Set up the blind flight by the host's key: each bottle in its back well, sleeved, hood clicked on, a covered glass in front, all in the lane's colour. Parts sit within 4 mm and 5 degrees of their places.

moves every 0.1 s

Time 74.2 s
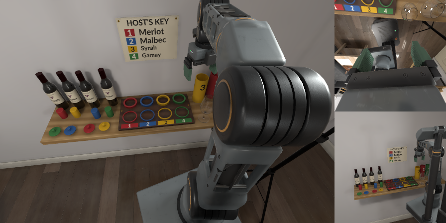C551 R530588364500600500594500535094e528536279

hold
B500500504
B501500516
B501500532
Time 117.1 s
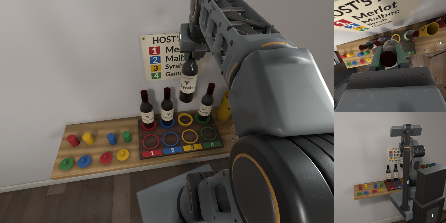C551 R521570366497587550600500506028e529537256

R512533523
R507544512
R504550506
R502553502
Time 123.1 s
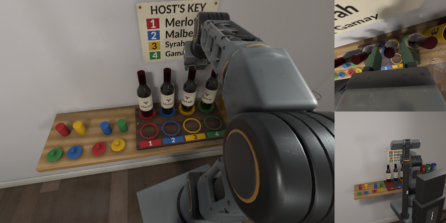C551 R526582371497586551600500505048e527537261

R538480499507505500500
R548487499509508500500
R553493499510510500500
R554497498511510499527
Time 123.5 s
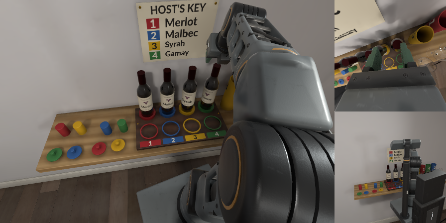C551 R546575370503579562600501495048e524537258

R554503498511509498500
R552509498510509498500
R545522498508507499500
R536535498505505499500
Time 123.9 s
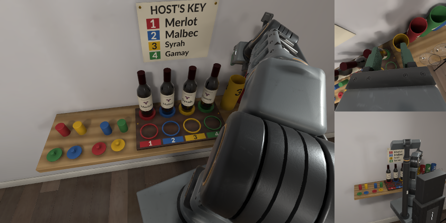C551 R568580369512568572599501483048e521537260

R523542499
R511542499
R504532499
R502519499
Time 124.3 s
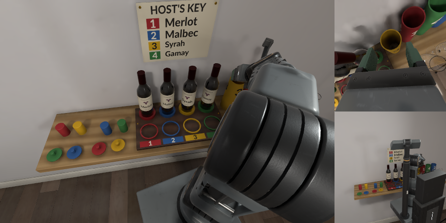C551 R574596369514567573598500481075e524536265

R500509499
R500503500
hold
hold
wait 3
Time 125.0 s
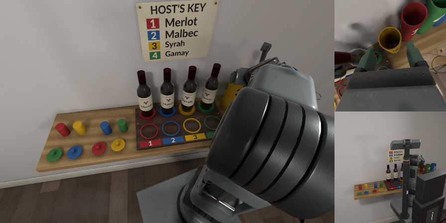C551 R575598369514567573598500481075e524536266

R500503503
R500507507
R501513514
R503517519
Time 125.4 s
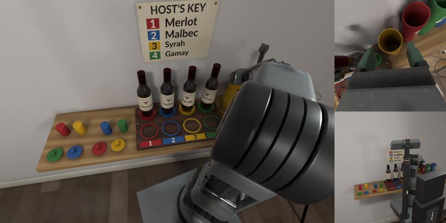C551 R575602372514567573598500481075e526536270

R504517519
R503515516
R502511511
R501508508
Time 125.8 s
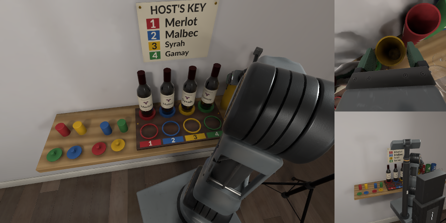C551 R576608379514567573598500481075e531536278

hold
hold
hold
R500500500500500499460
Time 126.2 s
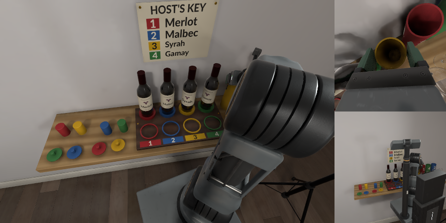C551 R576609380514567573598500481075e532536279

R500500500500500499460
R500500500500500500460
hold
R500500500500500500460
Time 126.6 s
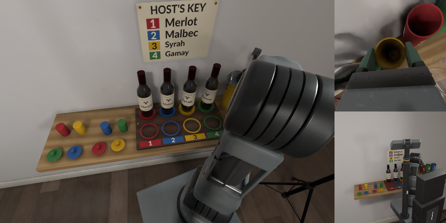C551 R576609380515567573598500481068e532536279

R500500500500500500490
R500500500500500500490
R500500500500500500490
R500500500500500500490
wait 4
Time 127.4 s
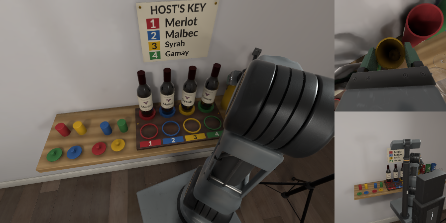C551 R576609380515567573598500481064e532536279

R500494500
R500487500
R500477500
R500469500
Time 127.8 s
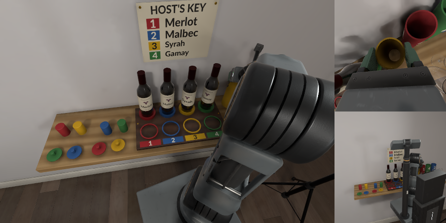C551 R576603380515567573598500481064e531536277

R500458500
R500451501
R500448501
R501448501
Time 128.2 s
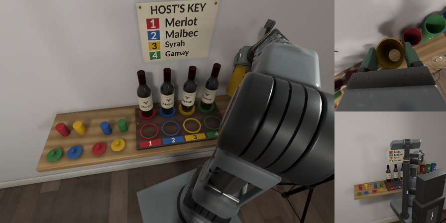C551 R576583380515567572598499480064e528536272

R501448500
R500448500501499500500
R497448500501497500500
R494449500500494500500
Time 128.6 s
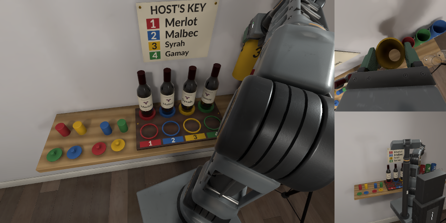C551 R576560380513567573598500482064e527536271

R485453499500492500500
R474458497500491500500
R461469494501491500500
R453483492501491500500
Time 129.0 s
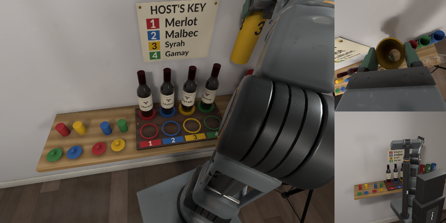C551 R565542378504567574600499495064e527536270

R449494491500491500500
R448501491500491501500
R448504491500491501500
R449505491500492500500
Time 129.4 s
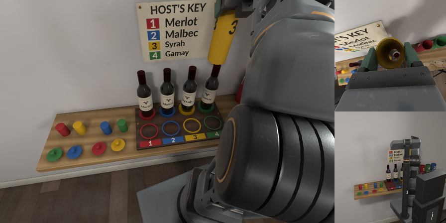C551 R542541375494567574600500508064e525537261

R456505493500494500500
R464504494500496501500
R474503496
R483502497500499500500
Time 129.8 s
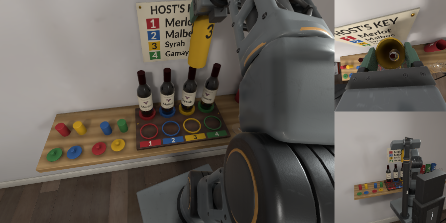C551 R526542372490567574599500514064e527537256

R492501499
R498500499
hold
hold
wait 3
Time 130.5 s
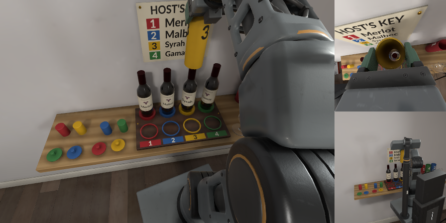C551 R524543372489567574599500515064e527538255

R500505497
R500512494
R501521494
R501529497
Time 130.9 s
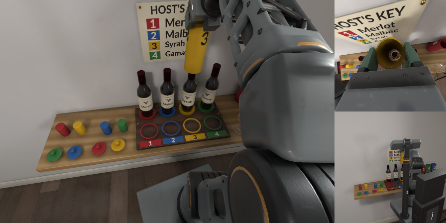C551 R524548370489566574599500515064e527538252

R500532499501499500500
R500531500501499501500
R500526500501500501500
R500522500501500500500
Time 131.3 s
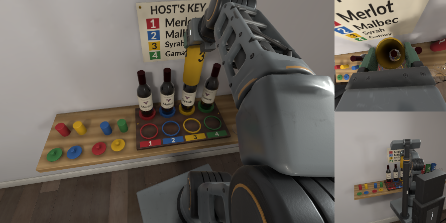C551 R524561370488565575599500515064e527539249

R500520499
R500520499
R500523500501500501500
R500526500
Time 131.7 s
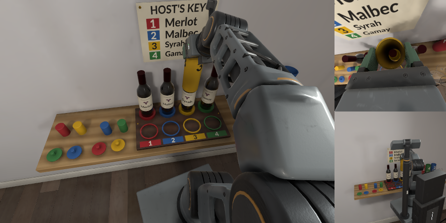C551 R524571370488564576599500516064e526540247

R499530500500499501500
R499533500500499501500
R500534500
R500533499
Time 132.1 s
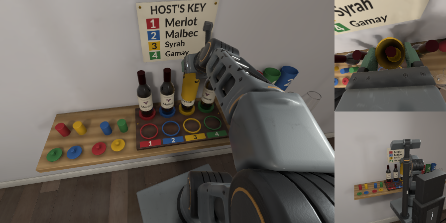C551 R524584370487563577599500516065e526539248

R499534499
R499533500
R500527499
R500521499
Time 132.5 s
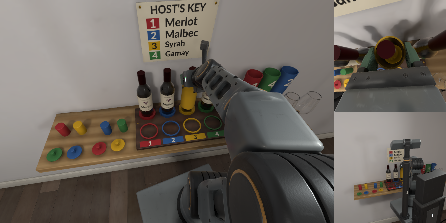C551 R524598370487563577599501517064e527538252

R500515500
R500511500
R500506499
hold
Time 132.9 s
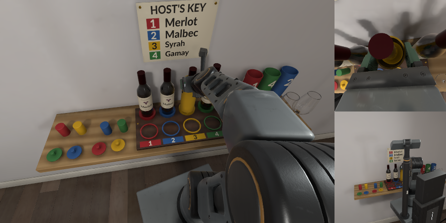C551 R524603370487563577599501517064e527538254

hold
R500500500
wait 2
R500500500500500500510
hold
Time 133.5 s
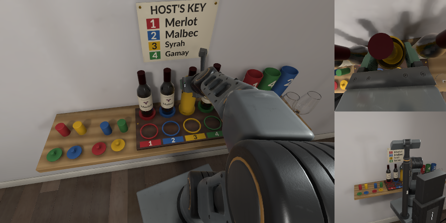C551 R524603370487563576599501517064e527538254

hold
hold
hold
hold
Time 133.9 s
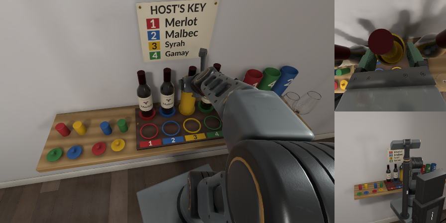C551 R524603370487563576599501517074e527538254

hold
hold
hold
R500493500
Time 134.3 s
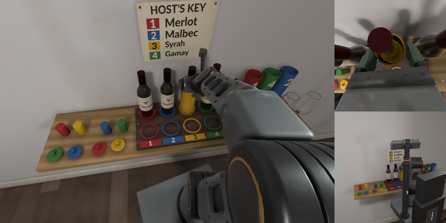C551 R524603370487563576599501517074e527538254

R500485500
R500473500
R500462501
R503455501
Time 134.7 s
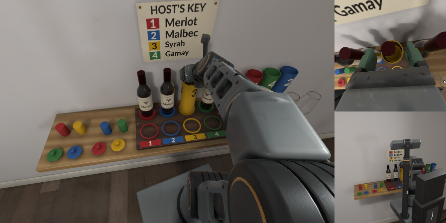C551 R524589370487563576599501517074e526539250

R507452501
R515458502500502502500
R523468504499504504500
R528482505498506508500
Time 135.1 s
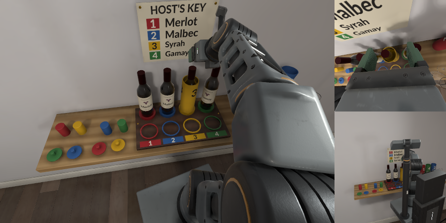C551 R532573371487564576599505512074e524539249

R528493505498509511500
R525499505497511513500
R522502504497512513500
R519504503497512513500
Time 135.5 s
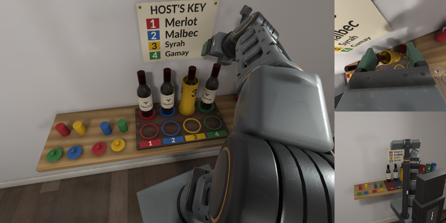C551 R543572372487564575597525495074e522538254

R516505502497512513500
R516506502496512513500
R516505502496512513500
R515505503497512513500
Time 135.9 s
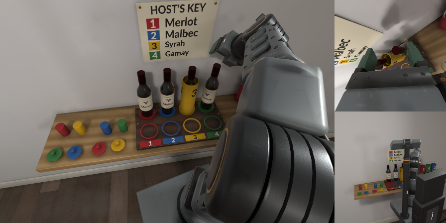C551 R550575373487566574587544476074e522537258

R515505503497513513500
R516505502497513513500
R515505502497512513500
R515505502497512513500
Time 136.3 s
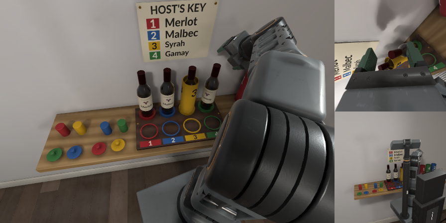C551 R556577374488566574570559459074e523537262

R515505502497512513500
R516505502497512513500
R516505502497512513500
R515505503496513513500
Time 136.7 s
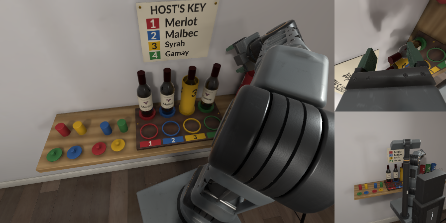C551 R564579375488567573547568444074e525536267

R515505503496513513500
R515506502497512513500
R516505502497512513500
R516504502497513512500
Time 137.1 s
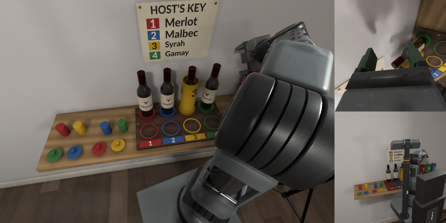C551 R570581376488569572524572435074e528536271

R515505502497513512500
R515505502497513513500
R516505503497513513500
R516505503497513512500
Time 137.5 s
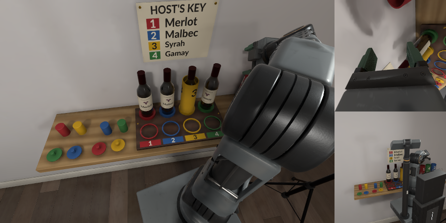C551 R577584377489570571493570429074e531536276

R515505502497512512500
R515505502497513513500
R515505502497513513500
R515505502497513512500
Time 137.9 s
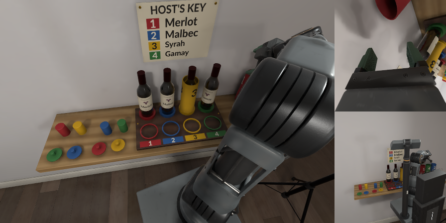C551 R584586378488571570465563431074e535537280

R516505502497513512500
R516505502497513512500
R515505502497513512500
R515505502497513512500
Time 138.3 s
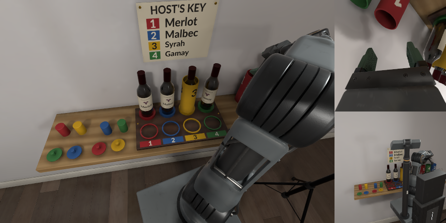C551 R591588379489572569441551438074e539538283

R515505503497513512500
R516505503497513512500
R516505502497513512500
R515505502497513512500
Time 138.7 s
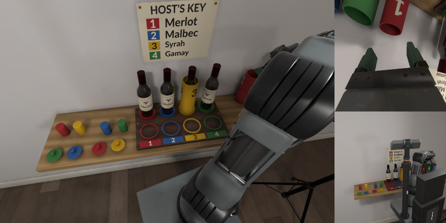C551 R598590380489573568421535450074e543539287

R515505502497513512500
R516505502498514511500
R517506502498514511500
R519506503497513512500
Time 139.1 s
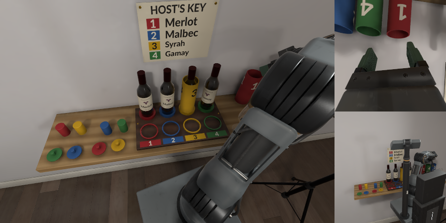C551 R606593380490573567407517467074e548541291

R522507504497513512500
R527509504497513511500
R529510504498511509500
R525508504499507505500
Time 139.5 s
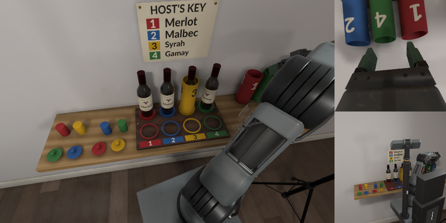C551 R617597382490574566401501484074e557546296

R517505503500503502500
R508502501
R503501500
hold
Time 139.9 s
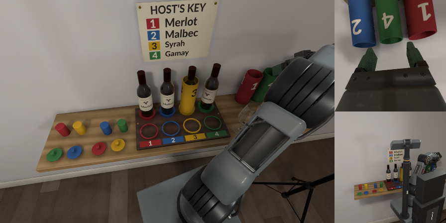C551 R621598383490574566401500485074e560548298

hold
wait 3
R498503502
R496508505
R496514511
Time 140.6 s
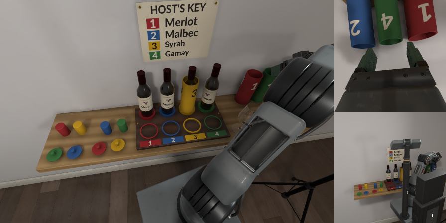C551 R620599384490574566401500485074e560548298

R497519517
R497519517
R497516514
R498512510
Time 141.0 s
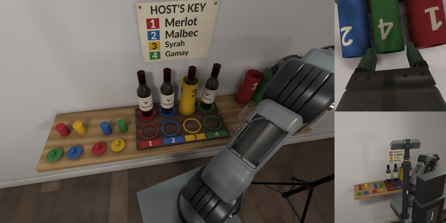C551 R619607391490574566401500485074e562552303

R499509508
hold
hold
R500500500500500500460
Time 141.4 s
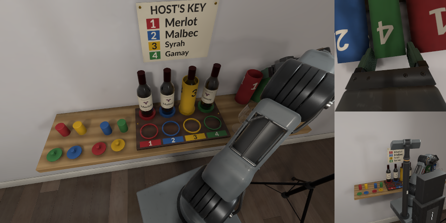C551 R619609393490574566401500485074e563553304

R500500500499500500460
R500500500499500500460
hold
R500500500501500500460
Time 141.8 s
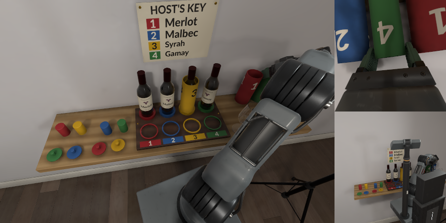C551 R619609393490575566401500485067e563553304

R500500500501500500490
R500500500500500500490
R500500500500500500490
R500500500500500500490
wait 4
R500494500
